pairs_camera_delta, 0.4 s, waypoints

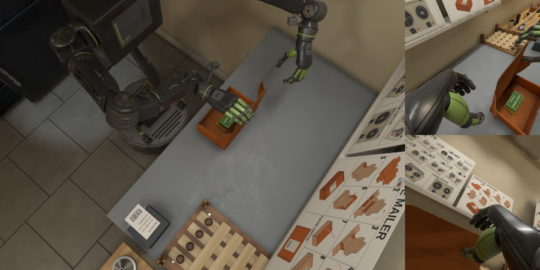R 148 -72 975, 70 58 42, 42 15 -90, 52, tips 15 14 125, 21 80 125, 4 80 125, -13 81 121, -28 83 109. L 303 -234 1035, -47 39 79, -39 -90 20, 52, tips 15 -13 125, 21 -80 126, 4 -80 125, -13 -81 122, -27 -83 109. Base. Camera 1982, 3 -32 -95

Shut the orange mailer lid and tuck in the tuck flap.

R: position x=+44 y=-38 z=+30 rotation rx=-10.0 ry=-0.9 rz=-7.4 grip=-1 thumb thumb_x=+0 thumb_y=+0 thumb_z=+0 index index_x=+0 index_y=+1 index_z=+0 middle middle_x=+0 middle_y=+0 middle_z=+1 little little_x=+0 little_y=+0 little_z=+0 | L: position x=+12 y=+8 z=+0 rotation rx=-2.4 ry=+6.0 rz=+9.1 grip=-1 thumb thumb_x=+0 thumb_y=+0 thumb_z=+0 index index_x=+0 index_y=+0 index_z=+0 middle middle_x=+0 middle_y=+0 middle_z=+0 ring ring_x=+0 ring_y=+0 ring_z=+0 | base forward=+0 left=+0 turn_left=+0.0
